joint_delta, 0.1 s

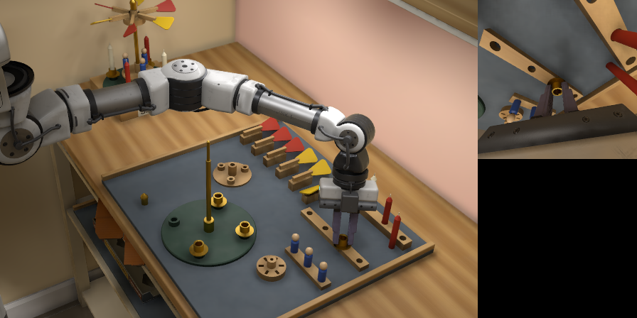R joints -4 89 92 65 -104 -81 -114, 776 -352 42, -15 -22 -96, 82 -58 0, 18. Torso joints 662. Base. Camera 69 -1061 973, 43 67 -60, 85 -52 2

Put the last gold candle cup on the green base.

R500503497501499496499482 B500500500
